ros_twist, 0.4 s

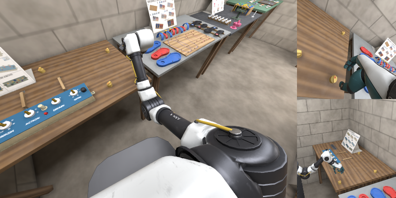R 626 -206 138, 0 0 -100, 100 0 0, 44, tips 15 17 124, 24 76 125, 6 77 125, -10 40 66, -21 39 59. Base. Head -25 52. Camera 99 -33 554, 49 -26 -83, -42 -91 3

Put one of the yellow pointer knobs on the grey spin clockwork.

twist: {linear: {x: -0.001, y: -0.002, z: -0.030}, angular: {x: 0.00, y: 0.00, z: 0.00}}
gripper: {position: 0.044}
thumb: {thumb_x: 0.000, thumb_y: 0.000, thumb_z: 0.000}
index: {index_x: 0.000, index_y: 0.000, index_z: 0.000}
middle: {middle_x: 0.000, middle_y: 0.000, middle_z: 0.000}
ring: {ring_x: 0.000, ring_y: 0.000, ring_z: 0.000}
little: {little_x: 0.000, little_y: 0.000, little_z: 0.000}
cmd_vel: {linear: {x: 0.000, y: 0.000}, angular: {z: 0.000}}
head: {pan: 0.00, tilt: 0.00}
